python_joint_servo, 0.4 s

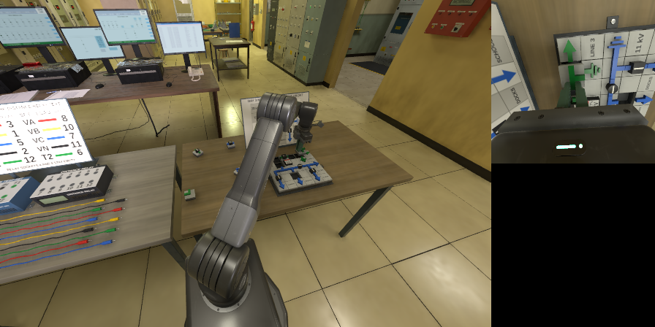R joints 42 64 40 0 77 50, 541 -519 881, -1 0 -100, -100 2 1, 9. Torso joints 422. Base. Head -16 43. Camera -88 -27 1469, 70 -20 -69, -28 -96 0
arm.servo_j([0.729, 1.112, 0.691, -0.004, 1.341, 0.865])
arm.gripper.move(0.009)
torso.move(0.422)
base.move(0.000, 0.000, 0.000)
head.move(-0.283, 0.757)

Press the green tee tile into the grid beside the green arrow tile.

arm.servo_j([0.729, 1.116, 0.694, -0.006, 1.328, 0.867])
arm.gripper.move(0.000)
